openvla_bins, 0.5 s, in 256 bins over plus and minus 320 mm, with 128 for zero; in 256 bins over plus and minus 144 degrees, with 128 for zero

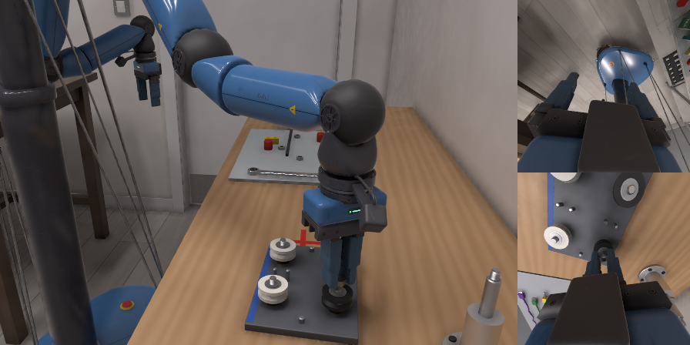R 108 136 601, 0 92 39, 94 -13 31, 16. L -360 -240 1461, 0 92 38, 58 31 -75, 94. Base. Camera 427, 0 -92 -38

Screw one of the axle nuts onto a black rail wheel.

128 130 129 128 128 128 0 128 128 128 128 128 128 255 128 128 128
